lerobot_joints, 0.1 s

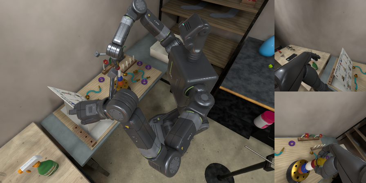R joints 136 24 -127 104 112 -104 154, 407 -205 1180, 0 -1 -100, -7 -100 1, 25, tips 16 25 125, 24 64 125, 7 65 125, -10 43 56, -22 41 51. L joints 91 45 -31 91 74 -99 46, 503 249 1386, 16 -45 -88, -99 -3 -16, 96, tips 15 12 123, 23 -106 124, 6 -106 125, -10 -40 66, -22 -39 60. Torso joints 373. Base. Camera 346 559 1876, -5 -59 -80, -99 14 -4
{"right_j1.pos": 135.9, "right_j2.pos": 23.6, "right_j3.pos": -126.8, "right_j4.pos": 103.6, "right_j5.pos": 112.3, "right_j6.pos": -103.9, "right_j7.pos": 153.9, "right_grip.pos": 26, "right_thumb_x.pos": 16.2, "right_thumb_y.pos": 25.0, "right_thumb_z.pos": 124.7, "right_index_x.pos": 23.7, "right_index_y.pos": 64.4, "right_index_z.pos": 124.7, "right_middle_x.pos": 6.7, "right_middle_y.pos": 65.3, "right_middle_z.pos": 125.0, "right_ring_x.pos": -10.1, "right_ring_y.pos": 42.6, "right_ring_z.pos": 56.0, "right_little_x.pos": -21.7, "right_little_y.pos": 41.4, "right_little_z.pos": 51.3, "left_j1.pos": 91.0, "left_j2.pos": 44.6, "left_j3.pos": -31.1, "left_j4.pos": 91.2, "left_j5.pos": 74.4, "left_j6.pos": -98.8, "left_j7.pos": 45.8, "left_grip.pos": 100, "left_thumb_x.pos": 15.1, "left_thumb_y.pos": 12.3, "left_thumb_z.pos": 123.0, "left_index_x.pos": 23.2, "left_index_y.pos": -105.6, "left_index_z.pos": 124.3, "left_middle_x.pos": 5.9, "left_middle_y.pos": -106.2, "left_middle_z.pos": 125.3, "left_ring_x.pos": -10.2, "left_ring_y.pos": -40.2, "left_ring_z.pos": 66.3, "left_little_x.pos": -21.7, "left_little_y.pos": -39.0, "left_little_z.pos": 60.1, "t1.pos": 372.6, "forward.pos": 0.0, "left.pos": 0.0, "turn_left.pos": 0.0}

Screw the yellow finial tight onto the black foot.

{"right_j1.pos": 137.8, "right_j2.pos": 30.2, "right_j3.pos": -123.8, "right_j4.pos": 114.3, "right_j5.pos": 99.4, "right_j6.pos": -97.2, "right_j7.pos": 135.5, "right_grip.pos": 31, "right_thumb_x.pos": 14.7, "right_thumb_y.pos": 24.0, "right_thumb_z.pos": 124.2, "right_index_x.pos": 23.6, "right_index_y.pos": 66.7, "right_index_z.pos": 124.7, "right_middle_x.pos": 6.7, "right_middle_y.pos": 68.1, "right_middle_z.pos": 125.0, "right_ring_x.pos": -10.7, "right_ring_y.pos": 42.1, "right_ring_z.pos": 56.4, "right_little_x.pos": -21.3, "right_little_y.pos": 41.4, "right_little_z.pos": 51.3, "left_j1.pos": 91.1, "left_j2.pos": 44.5, "left_j3.pos": -31.2, "left_j4.pos": 91.0, "left_j5.pos": 74.3, "left_j6.pos": -98.8, "left_j7.pos": 45.8, "left_grip.pos": 100, "left_thumb_x.pos": 15.0, "left_thumb_y.pos": 12.0, "left_thumb_z.pos": 123.1, "left_index_x.pos": 23.1, "left_index_y.pos": -105.6, "left_index_z.pos": 124.2, "left_middle_x.pos": 6.0, "left_middle_y.pos": -106.2, "left_middle_z.pos": 125.3, "left_ring_x.pos": -10.2, "left_ring_y.pos": -40.4, "left_ring_z.pos": 66.6, "left_little_x.pos": -21.4, "left_little_y.pos": -39.0, "left_little_z.pos": 60.1, "t1.pos": 372.4, "forward.pos": 0.1, "left.pos": 0.0, "turn_left.pos": 0.0}
